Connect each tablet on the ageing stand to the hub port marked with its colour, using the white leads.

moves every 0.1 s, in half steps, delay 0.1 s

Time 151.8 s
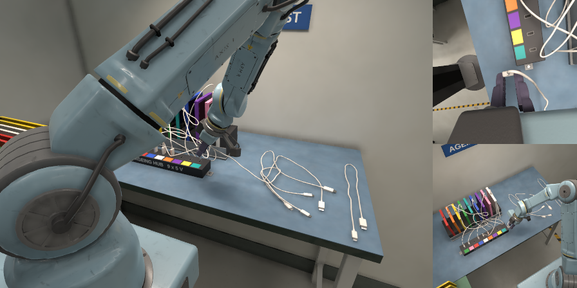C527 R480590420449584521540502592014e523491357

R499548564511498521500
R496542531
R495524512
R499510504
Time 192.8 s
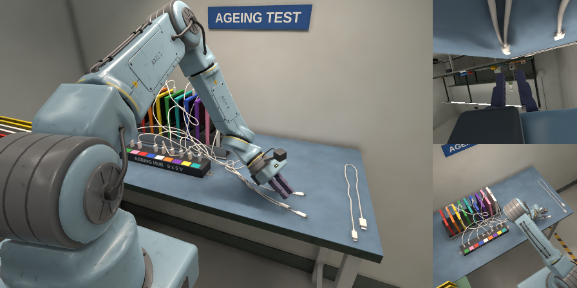C527 R541604381563557447564499577018e471504400

R527522479
R530526476500496500500
R528532477500496500500
R523534480500496500500
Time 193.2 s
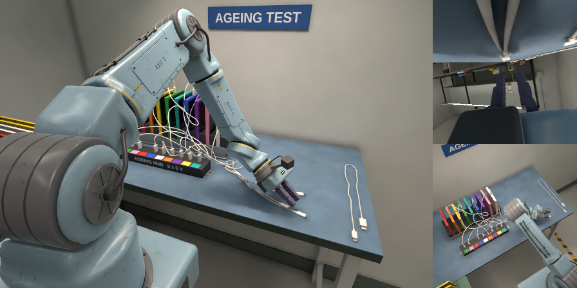C527 R547609377565557449562500578018e474510402

R514530491
R505520497
hold
hold
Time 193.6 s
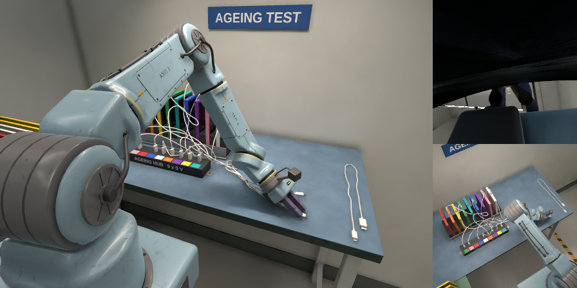C527 R549614375565557450561500579018e475515403

R500502500500500500482
hold
hold
hold
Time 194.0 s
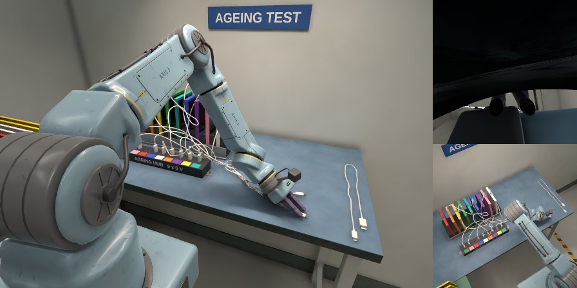C527 R549614375565557450561499579011e475515403

hold
hold
hold
hold
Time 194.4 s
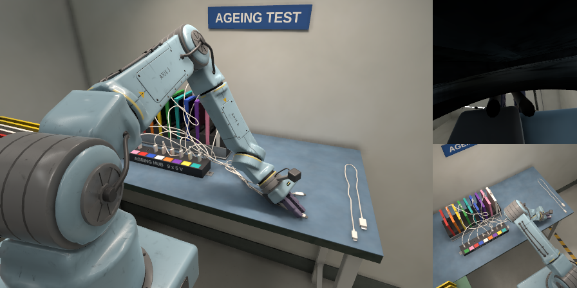C527 R549614375565557450561500579011e475515403

R497474497
R494442495502500504500e485442487
R484410499506498511500e488400468
R478396507511498518500e501366442
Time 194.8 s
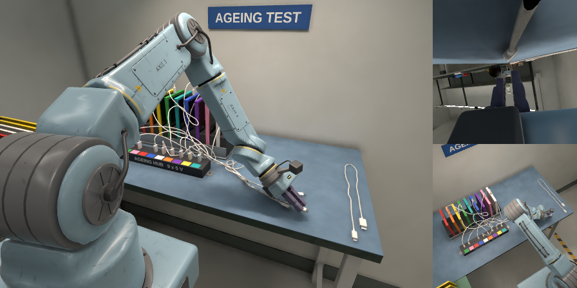C527 R548603375563560452561500580011e473503399

R474396520516498527500e510356420
R468400533519496536500e515360406
R463402542522494541500e526366387
R461404543524494543500
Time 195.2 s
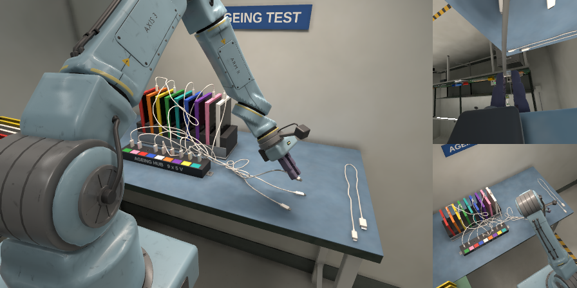C527 R541581381548579463557503582011e476473380

R459400546525494544500
R453396555527494545500
R447392568528492549500
R439402583528492549500
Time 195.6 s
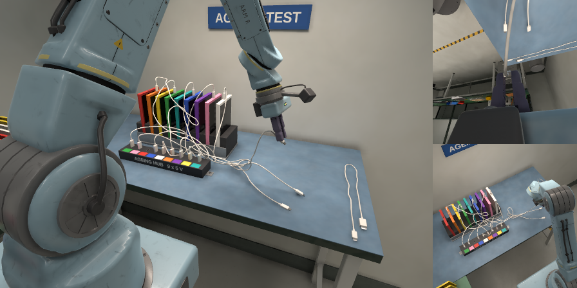C527 R531559393520596482551505586010e482456355

R435414597528494549500
R431432607527494545500
R431448613523494540500
R429464619520494537500
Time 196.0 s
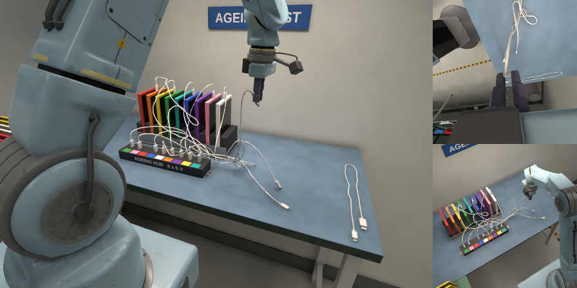C527 R517544414489599501545504589010e485455351

R426476627520496534500
R429490627517496529500
R429496627514496526500
R430502626514498526500
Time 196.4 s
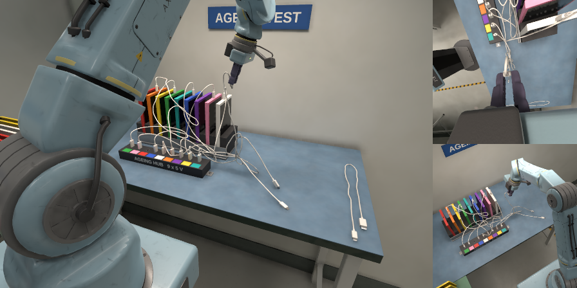C527 R501540441468594511541503591011e490465363

R432504627514498526500
R431508628514496523500
R434516621513498522500
R451546596509500516500
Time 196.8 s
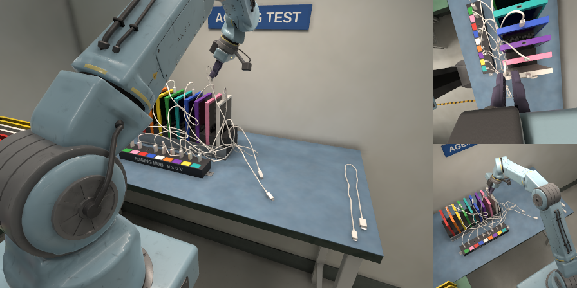C527 R487541467452586519538501592011e491482380

R471576568506500511500
R485572540
R494552519
R500526506
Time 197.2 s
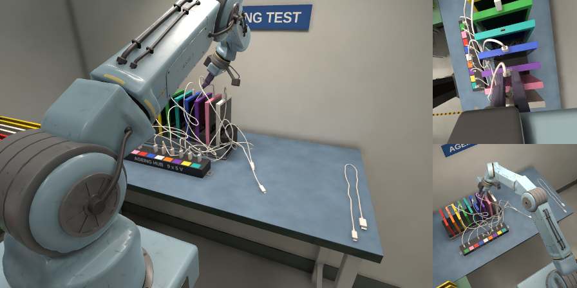C527 R483554477448583521538500593011e491495389

R501510501
hold
hold
hold
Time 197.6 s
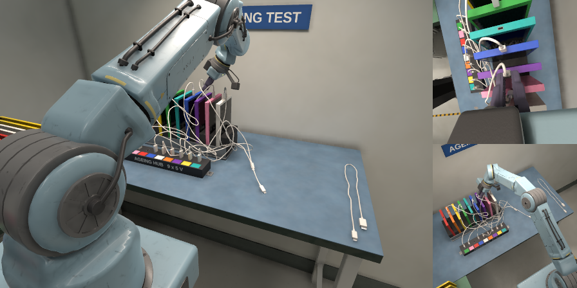C527 R483556477448583521538500592011e491496389

hold
hold
R499506499501500501500
R496514499
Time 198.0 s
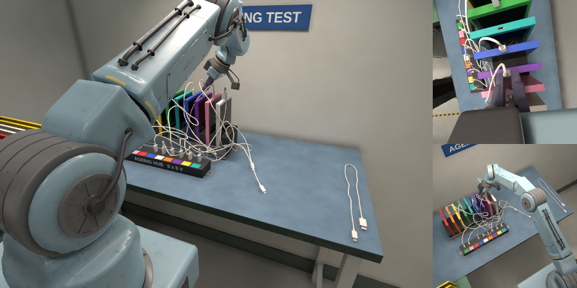C527 R483556477448582522538500592011e491495389

R496514499
R497512500
R500510500
R500512500
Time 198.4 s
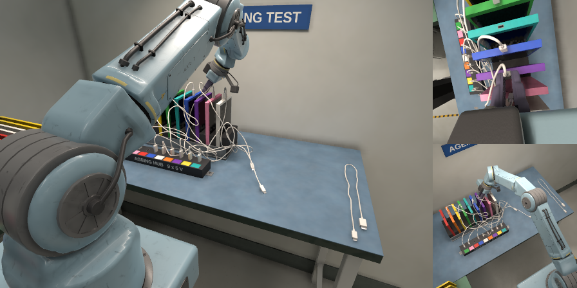C527 R482558477448582522538500592011e492496389

R500516500
R500520500
R500520500
hold
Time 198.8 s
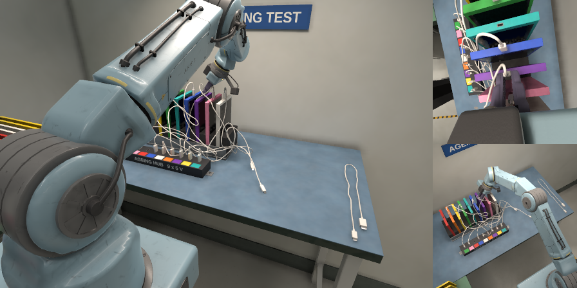C527 R482560477447582523538499592011e492497389

hold
hold
hold
hold
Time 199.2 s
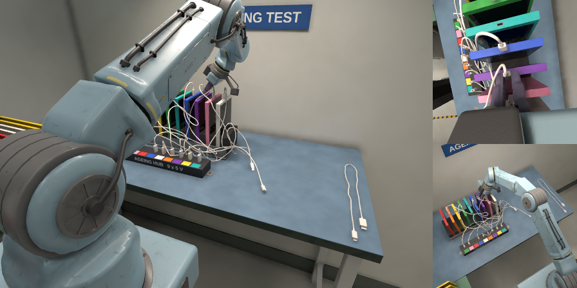C527 R482560477447582523538499592011e492497389

hold
R500518500
R500522500
R500524500
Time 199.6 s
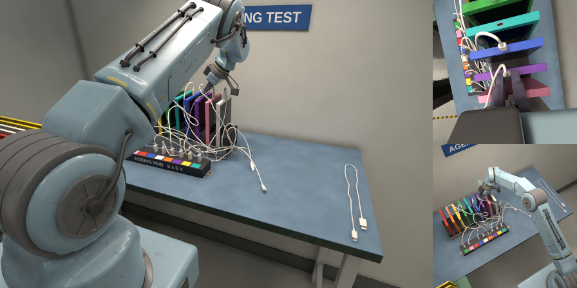C527 R482560477447582523538499592011e492497389

hold
hold
hold
hold
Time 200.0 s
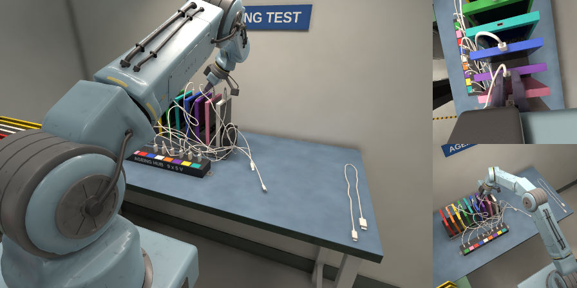C527 R482560477447581523538499592011e493497389

hold
hold
hold
hold
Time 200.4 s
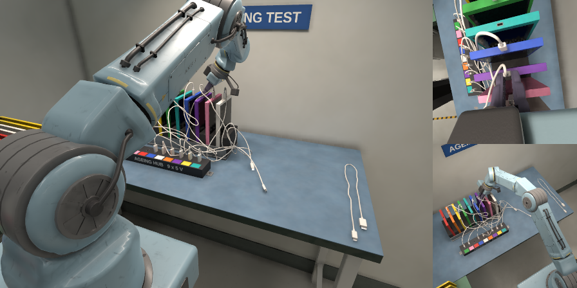C527 R482560477447581523538499592011e493497389

hold
hold
hold
hold
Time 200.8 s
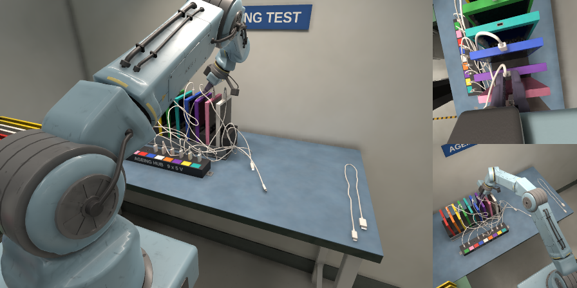C527 R482560477447581523538499592011e493497389

hold
hold
hold
hold
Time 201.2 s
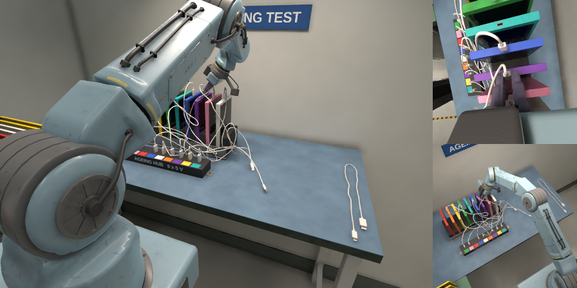C527 R482560477447581523538499592011e493497389

R500514500
R500506500
R499502501
R499498501497500500510
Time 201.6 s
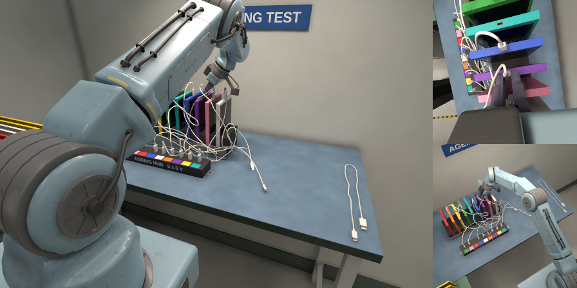C527 R482560477447582522538500592011e492497389

R499498501500500500508
R500500500500500500500
R500500500
R503496500
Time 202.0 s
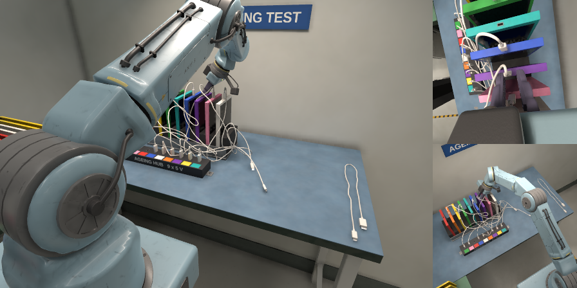C527 R482560477447582522538500592019e492497389

R515474492
R531446480500500500503
R547418462499504499500e507448466
R558410444493508496500
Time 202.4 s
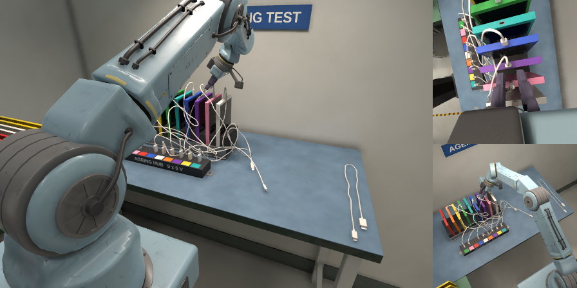C527 R488549473448582522539501592022e493490385

R568434421484522491500
R577472405474536484500
R575504404468542482500
R565526416465542482500
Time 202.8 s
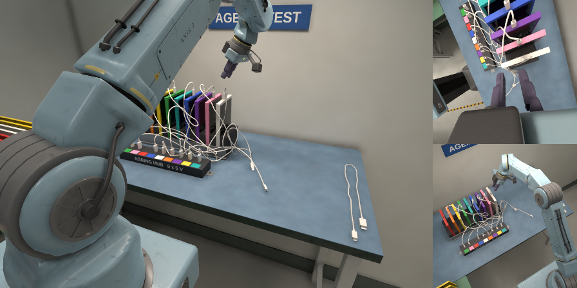C527 R504541454461590518560510580022e493475372

R558546426465542482500
R552558433466542481500
R548568438466544481500
R544572442466542481500
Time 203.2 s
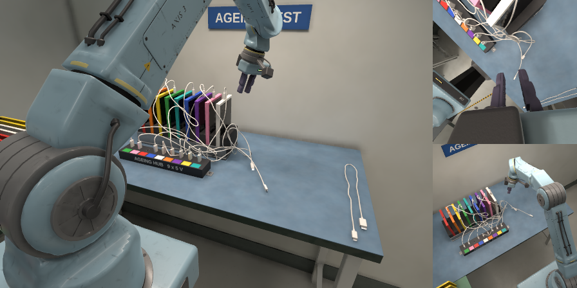C527 R515553439477597504583517552022e490472371

R541576445466542481500
R538580448466542481500
R537584450466542481500
R536584451466542481500
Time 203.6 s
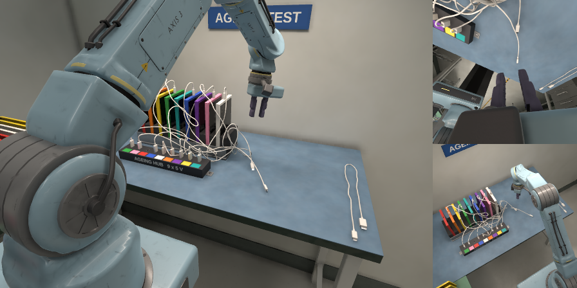C527 R524570427489598485597514519022e488478378

R532578456469540480500
R529570459472536483500
R522558466477530487500
R517542475484522491500e497540527
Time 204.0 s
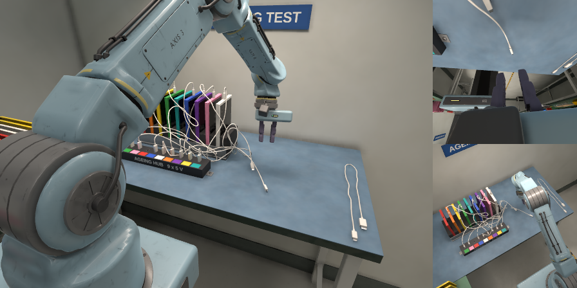C527 R530585419494594467599503490022e489489386

R509522487491510495500
hold
hold
hold
R493508481489496501496
